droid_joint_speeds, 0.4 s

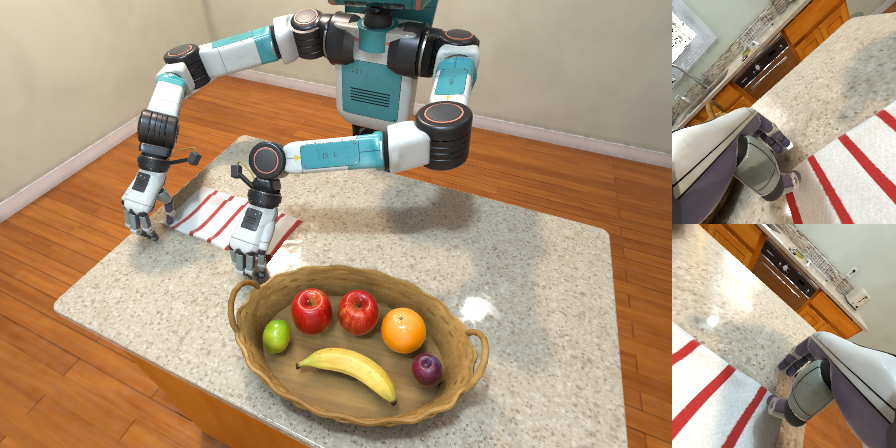R joints 76 58 -73 94 57 -61 40, 627 -298 19, 1 0 -100, 100 1 1, 39, tips 15 21 122, 21 75 123, 4 75 123, -13 75 119, -27 76 107. L joints 94 14 -99 83 53 -71 80, 626 -51 19, 1 0 -100, -100 -1 -1, 37, tips 15 -22 122, 21 -73 123, 4 -74 123, -12 -74 119, -27 -75 108. Torso joints 386. Camera 982 309 627, -63 -29 -72, -41 91 -1

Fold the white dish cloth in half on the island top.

[0.19, 0.00, 0.10, -0.02, 0.18, -0.23, -0.14, 0.34, 0.000, -0.018, 0.000, 0.000, 0.019, 0.000, 0.000, 0.015, 0.000, 0.000, 0.019, 0.000, 0.000, 0.016, -0.004, 0.20, 0.04, 0.09, 0.02, 0.21, -0.11, -0.13, 0.34, 0.000, 0.020, 0.000, 0.000, -0.022, 0.000, 0.000, -0.022, 0.000, 0.000, -0.023, 0.000, 0.000, -0.022, -0.005, 0.003]
